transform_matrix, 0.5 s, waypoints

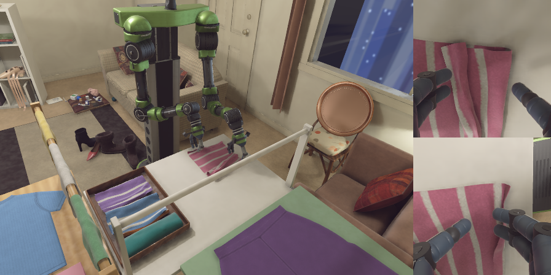R 441 -61 62, 1 0 -100, -100 8 -1, 26, tips 0 -22 146, 12 21 146, -12 21 147. L 613 96 53, 1 0 -100, 100 1 1, 75, tips 0 46 146, 12 -45 147, -12 -47 147. Base. Camera 1385 -756 1004, -63 51 -59, 60 80 5
right matrix: -0.077 -0.997 0.006 0.441 -0.997 0.077 0.002 -0.061 -0.002 -0.006 -1.000 0.062; gripper: 0.026; thumb: 0.000 -0.022 0.146; index: 0.012 0.021 0.146; middle: -0.012 0.021 0.147
left matrix: -0.008 1.000 0.009 0.613 1.000 0.008 0.004 0.096 0.004 0.009 -1.000 0.053; gripper: 0.075; thumb: 0.000 0.046 0.146; index: 0.012 -0.045 0.147; middle: -0.012 -0.047 0.147
base: 0.000 0.000 0.000

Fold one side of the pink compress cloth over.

right matrix: -0.077 -0.997 0.006 0.497 -0.997 0.077 0.002 -0.060 -0.002 -0.006 -1.000 0.062; gripper: 0.025; thumb: 0.000 -0.021 0.146; index: 0.012 0.022 0.146; middle: -0.012 0.020 0.147
left matrix: -0.017 1.000 0.000 0.615 1.000 0.017 -0.009 0.094 -0.009 0.000 -1.000 0.052; gripper: 0.064; thumb: 0.000 0.041 0.146; index: 0.012 -0.041 0.147; middle: -0.012 -0.042 0.147
